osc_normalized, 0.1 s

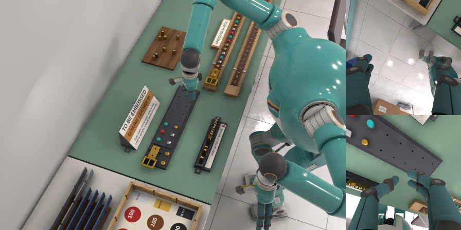R 471 -73 98, -4 -6 -100, 12 -99 6, 17, tips 0 -18 146, 12 17 146, -12 17 147. L 330 480 235, 0 0 -100, 0 -100 0, 126, tips 0 75 145, 12 -74 147, -12 -74 147. Base. Camera 634 978 1394, -5 -60 -80, -100 9 0

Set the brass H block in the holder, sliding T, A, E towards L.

[0.008, -0.173, 0.003, -0.001, -0.007, -0.006, 0.72, 0.000, 0.000, 0.000, 0.000, 0.000, 0.000, 0.000, 0.000, 0.000, 0.000, 0.000, 0.000, 0.000, 0.000, 0.000, -1.00, 0.000, 0.000, 0.000, 0.000, 0.000, 0.000, 0.000, 0.000, 0.000, 0.000, 0.000, 0.000]
